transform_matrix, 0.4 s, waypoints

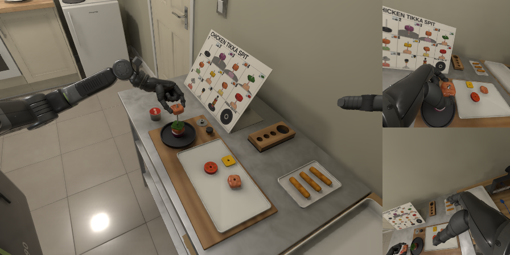R 505 -258 504, 28 77 -57, 81 -51 -29, 96, tips 15 -12 123, 21 106 124, 4 106 125, -13 107 122, -28 104 102. L 546 250 163, 0 -79 -61, -100 0 0, 24, tips 15 -20 125, 15 -73 126, 6 -45 63, -10 -42 56, -22 -42 51. Camera 189 -271 675, 45 55 -70, 78 -62 2
right matrix: 0.515 0.809 0.283 0.505 0.383 -0.512 0.768 -0.258 0.766 -0.288 -0.574 0.504; gripper: 0.096; thumb: 0.015 -0.012 0.123; index: 0.021 0.106 0.124; middle: 0.004 0.106 0.125; ring: -0.013 0.107 0.122; little: -0.028 0.104 0.102
left matrix: 0.001 -1.000 -0.002 0.546 -0.614 0.001 -0.789 0.250 0.789 0.003 -0.614 0.163; gripper: 0.024; thumb: 0.015 -0.020 0.125; index: 0.015 -0.073 0.126; middle: 0.006 -0.045 0.063; ring: -0.010 -0.042 0.056; little: -0.022 -0.042 0.051

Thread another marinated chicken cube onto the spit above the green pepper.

right matrix: 0.516 0.808 0.283 0.505 0.383 -0.514 0.768 -0.258 0.766 -0.287 -0.575 0.504
left matrix: 0.002 -1.000 -0.001 0.546 -0.614 0.000 -0.789 0.250 0.789 0.002 -0.614 0.105; gripper: 0.009; thumb: 0.015 -0.032 0.123; index: 0.016 -0.062 0.124; little: -0.021 -0.041 0.051
